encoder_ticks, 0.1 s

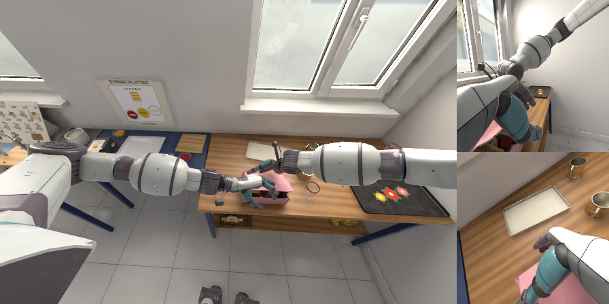R joints 90 42 -118 104 49 -34 142, 628 -47 107, -6 76 -65, 66 -46 -59, 119, tips 21 -14 152, 30 128 154, 5 130 155. L joints 67 49 -100 122 11 -4 76, 413 -87 203, -19 -65 -74, -60 67 -43, 50, tips 21 -23 154, 30 -93 154, 6 -93 155. Torso joints 555. Base. Head 11 48. Camera 124 15 802, 65 12 -75, 18 -98 0
3068,2521,701,3226,2609,1661,3665,119,21,-14,152,30,128,154,5,130,155,2816,2604,915,3431,2168,1999,2913,50,21,-23,154,30,-93,154,6,-93,155,555,0,0,2048,2168,2598

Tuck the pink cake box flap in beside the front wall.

3049,2534,709,3243,2578,1656,3678,119,21,-14,152,30,130,154,5,130,155,2812,2597,921,3414,2170,2005,2913,50,21,-23,154,30,-93,154,6,-92,154,554,0,0,2048,2168,2598
